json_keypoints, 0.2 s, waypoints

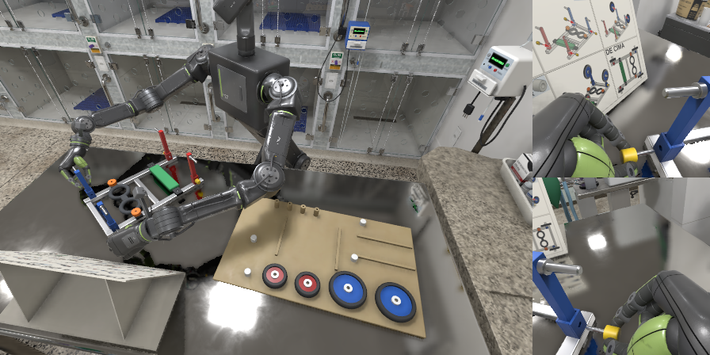R 677 -161 35, 0 69 -72, 100 1 0, 3, tips 18 33 124, 19 57 126, 7 45 63, -10 43 56, -22 42 51. L 676 148 33, 0 -72 -69, -100 0 1, 3, tips 15 -33 124, 16 -57 125, 7 -45 63, -10 -43 56, -22 -42 51. Base. Camera 698 782 725, -51 -51 -69, -71 70 1
{"right": {"points": [676.9, -243.9, 121.3, 664.9, -160.8, 34.8, 688.2, -160.7, 34.9], "thumb": [17.6, 32.5, 123.8], "index": [18.5, 57.1, 125.9], "middle": [6.5, 44.7, 62.8], "ring": [-9.7, 43.0, 55.7], "little": [-22.0, 41.7, 50.8]}, "left": {"points": [676.7, 235.2, 116.0, 664.8, 148.2, 33.3, 687.8, 148.3, 33.2], "thumb": [15.4, -32.9, 124.1], "index": [16.1, -57.0, 125.3], "middle": [6.9, -44.6, 62.9], "ring": [-10.3, -42.5, 55.9], "little": [-22.0, -41.7, 51.0]}, "base": [0.0, 0.0, 0.000]}

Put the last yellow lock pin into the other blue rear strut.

{"right": {"points": [675.3, -229.1, 121.2, 666.6, -145.7, 34.7, 687.5, -146.1, 34.7], "thumb": [20.5, 50.5, 117.8], "index": [19.6, 37.2, 117.3], "middle": [6.5, 44.7, 62.7], "ring": [-10.2, 42.6, 55.8], "little": [-21.3, 40.8, 51.6]}, "left": {"points": [676.5, 220.0, 116.8, 666.3, 133.5, 33.6, 686.3, 133.6, 33.5], "thumb": [17.9, -51.9, 117.8], "index": [19.2, -37.1, 116.6], "middle": [6.9, -44.7, 62.8], "ring": [-10.5, -42.8, 55.9], "little": [-21.6, -41.7, 50.9]}, "base": [0.6, -0.5, 0.000]}
